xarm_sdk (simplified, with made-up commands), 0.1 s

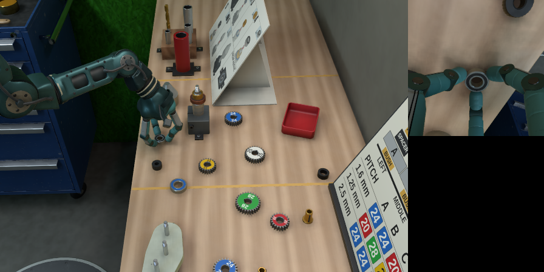R 482 31 17, 0 0 -100, -83 56 0, 30, tips 0 -22 152, 21 12 152, -20 11 152. Base. Camera 204 -832 858, 31 66 -68, 89 -45 -3
arm.set_servo_cartesian([481.9, 31.4, 17.3, 180.0, -0.3, -124.2])
arm.set_gripper_position(172)
arm.move_thumb(0.0, -22.5, 152.0)
arm.move_index(21.1, 12.2, 152.0)
arm.move_middle(-19.7, 11.4, 152.0)
base.move(0.0, 0.0, 0.0)

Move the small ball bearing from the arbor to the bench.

arm.set_servo_cartesian([481.9, 31.4, 43.3, 180.0, -0.3, -124.2])
arm.set_gripper_position(220)
arm.move_thumb(0.0, -29.5, 152.0)
arm.move_index(26.1, 15.2, 152.0)
arm.move_middle(-25.7, 14.4, 152.0)
